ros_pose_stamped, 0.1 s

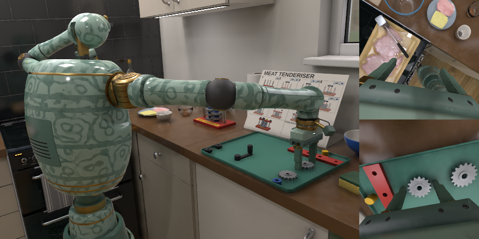R 351 -723 17, -1 -1 -100, -96 27 1, 67. L 336 330 284, 29 0 -96, 0 -100 0, 110. Base. Camera -594 -989 446, 74 61 -27, 62 -78 -6
right_pose: {position: {x: 0.3512, y: -0.7229, z: 0.0173}, orientation: {x: 0.605, y: -0.796, z: 0.000, w: 0.006}}
right_gripper: {position: 0.0672}
left_pose: {position: {x: 0.3359, y: 0.3300, z: 0.2841}, orientation: {x: 0.989, y: 0.000, z: 0.148, w: 0.001}}
left_gripper: {position: 0.1100}
base: {forward: 0.0000, left: 0.0000, turn_left: 0.000}

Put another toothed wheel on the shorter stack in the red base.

right_pose: {position: {x: 0.3511, y: -0.7227, z: 0.0172}, orientation: {x: 0.605, y: -0.796, z: -0.003, w: 0.002}}
right_gripper: {position: 0.0546}
left_pose: {position: {x: 0.3360, y: 0.3302, z: 0.2840}, orientation: {x: 0.989, y: 0.000, z: 0.148, w: 0.001}}
base: {forward: 0.0001, left: 0.0001, turn_left: 0.000}
